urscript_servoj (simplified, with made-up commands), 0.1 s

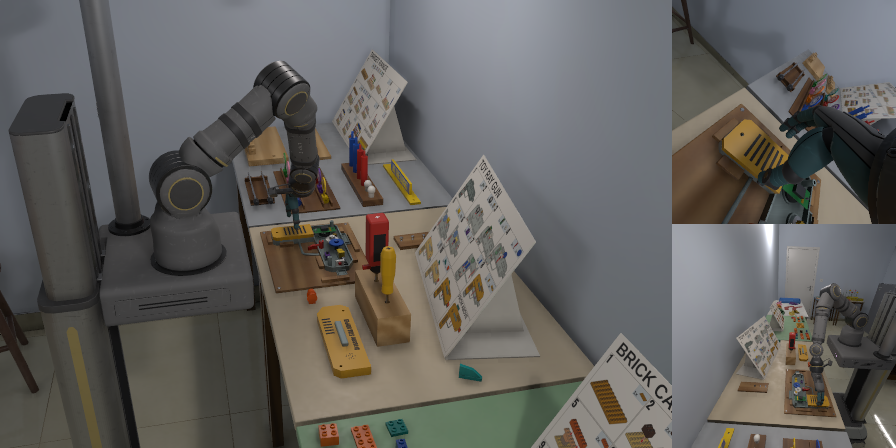R joints -10 49 34 111 47 8 -105, 323 349 64, -2 -1 -100, 0 100 -1, 61, tips 12 3 104, 20 76 105, 5 76 106. Torso joints 583. Base. Camera 92 -1269 901, 18 87 -46, 98 -21 -1
servoj([-0.1797, 0.8568, 0.5993, 1.9415, 0.8147, 0.1482, -1.8282])
rq_move(61)
set_thumb([0.012, 0.003, 0.104])
set_index([0.020, 0.076, 0.105])
set_middle([0.005, 0.076, 0.106])
set_torso([0.583])
set_base([0.000, 0.000, 0.0000])

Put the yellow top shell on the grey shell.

servoj([-0.1923, 0.8420, 0.5866, 1.9382, 0.8210, 0.1632, -1.8198])
rq_move(62)
set_index([0.020, 0.077, 0.105])
set_middle([0.005, 0.077, 0.106])
set_base([0.000, 0.000, 0.0001])
